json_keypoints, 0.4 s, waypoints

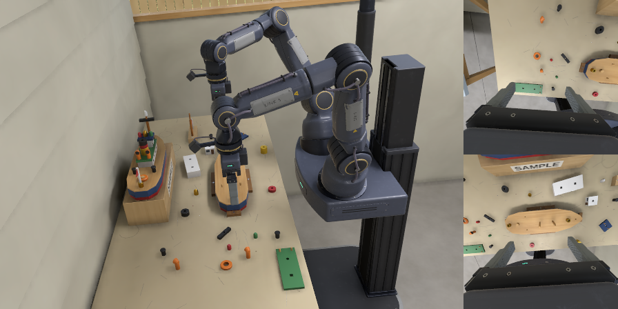R 441 -63 305, 0 0 -100, 0 -100 0, 110. L 423 344 269, 0 0 -100, 0 -100 0, 103. Base. Camera 422 1259 914, 0 -86 -51, -100 5 -8
{"right": {"points": [441.0, -62.7, 425.2, 441.0, 2.2, 305.1, 440.8, -127.8, 305.2]}, "left": {"points": [423.2, 344.4, 389.4, 422.6, 282.5, 269.5, 422.7, 405.9, 269.2]}, "base": [0.0, 0.0, 0.000]}

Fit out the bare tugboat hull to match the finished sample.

{"right": {"points": [441.6, -62.6, 424.9, 441.5, 2.3, 304.9, 441.4, -127.7, 304.9]}, "left": {"points": [461.3, 365.4, 233.0, 461.6, 329.9, 113.1, 461.7, 400.0, 112.9]}}
